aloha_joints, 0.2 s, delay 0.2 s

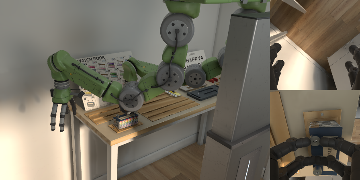R joints -43 12 31 56 143 118 4, 434 152 52, 0 7 -100, -100 0 0, 13, tips 19 -14 131, 18 15 130, -18 6 129, -18 -5 130. L joints 46 3 38 77 106 164 16, 382 509 143, 0 0 -100, -72 69 0, 126, tips 18 72 147, 18 -72 147, -18 -71 147, -18 71 147. Torso joints 773. Base. Camera -591 863 711, 74 -55 -39, -58 -82 4
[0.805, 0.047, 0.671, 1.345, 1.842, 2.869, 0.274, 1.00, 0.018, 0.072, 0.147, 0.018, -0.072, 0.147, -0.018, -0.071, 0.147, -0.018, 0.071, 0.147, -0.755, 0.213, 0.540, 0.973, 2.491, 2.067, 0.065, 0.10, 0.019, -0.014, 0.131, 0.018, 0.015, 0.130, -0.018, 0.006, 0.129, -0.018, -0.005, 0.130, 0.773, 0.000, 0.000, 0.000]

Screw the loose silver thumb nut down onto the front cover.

[0.805, 0.046, 0.671, 1.345, 1.842, 2.870, 0.273, 1.00, 0.018, 0.072, 0.147, 0.018, -0.072, 0.147, -0.018, -0.071, 0.147, -0.018, 0.071, 0.147, -0.754, 0.242, 0.456, 1.046, 2.450, 2.058, 0.892, 0.00, 0.019, -0.006, 0.126, 0.018, 0.003, 0.124, -0.018, -0.005, 0.123, -0.018, 0.005, 0.123, 0.773, 0.000, 0.000, 0.000]
